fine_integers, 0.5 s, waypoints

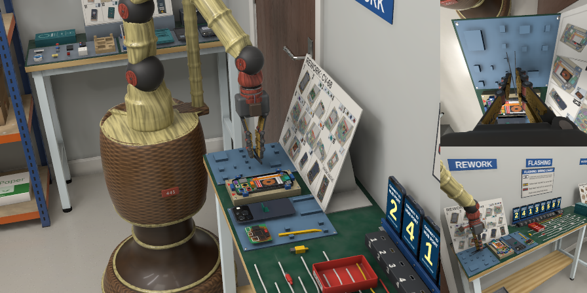R 461 213 859, 8 -2 -100, 14 99 0, 12. Base. Camera 2009 -394 1782, -84 27 -48, 34 94 -7
46116,21317,85911,2213,30569,-154,1228,0,0,0

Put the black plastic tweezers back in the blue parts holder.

45291,21098,82683,5807,30873,47,1268,-3,2,0
